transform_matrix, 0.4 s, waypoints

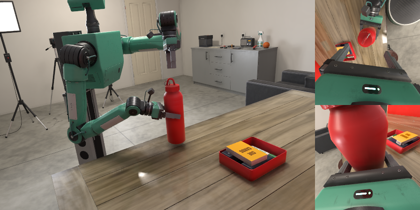R 543 -218 174, 89 35 -29, 36 -93 0, 89. L 531 -192 399, 4 -17 -99, -37 92 -17, 110. Camera 748 -1230 576, -26 91 -32, 96 25 -9
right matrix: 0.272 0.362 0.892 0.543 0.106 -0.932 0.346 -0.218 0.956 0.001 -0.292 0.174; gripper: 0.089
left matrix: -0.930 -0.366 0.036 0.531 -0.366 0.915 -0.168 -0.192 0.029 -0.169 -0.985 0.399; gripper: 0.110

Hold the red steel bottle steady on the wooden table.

right matrix: 0.271 0.370 0.888 0.542 0.108 -0.929 0.354 -0.208 0.956 0.000 -0.292 0.152; gripper: 0.079
left matrix: -0.992 -0.127 -0.003 0.535 -0.127 0.992 -0.007 -0.208 0.004 -0.006 -1.000 0.378
